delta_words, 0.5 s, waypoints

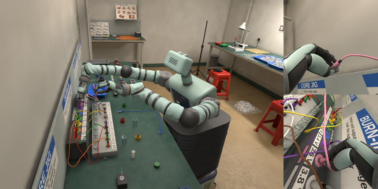R -368 600 1085, -24 97 -3, -8 -5 -100, 4, tips 12 30 104, 20 47 106, 5 46 105. L -189 394 800, -91 37 -17, 24 83 51, 7, tips 13 -28 104, 20 -48 105, 6 -47 105. Base. Camera 747, 2 45 89, 100 -5 0

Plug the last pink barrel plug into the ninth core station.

R right 2 down 5 away 2 tipnear 1 tipleft 5 close 4t501514495i498492497m500494497 L left 1 away 1 close 7t500484494i499503499m499511494 B500500500
